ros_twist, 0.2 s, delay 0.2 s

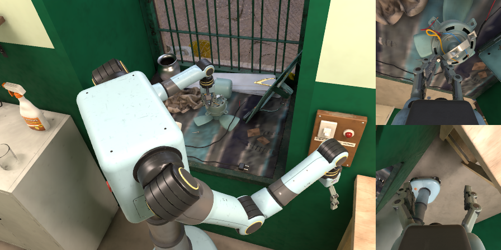R 516 -241 248, 0 0 -100, 0 -100 0, 104. L 443 458 134, 1 0 -100, 90 -44 1, 11. Camera -50 -677 1342, 21 65 -73, 90 -43 -12

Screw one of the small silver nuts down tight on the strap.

right_twist: {linear: {x: 0.000, y: 0.000, z: 0.000}, angular: {x: 0.00, y: 0.00, z: 0.00}}
right_gripper: {position: 0.104}
left_twist: {linear: {x: -0.010, y: 0.009, z: 0.000}, angular: {x: 0.00, y: 0.00, z: -1.68}}
left_gripper: {position: 0.009}
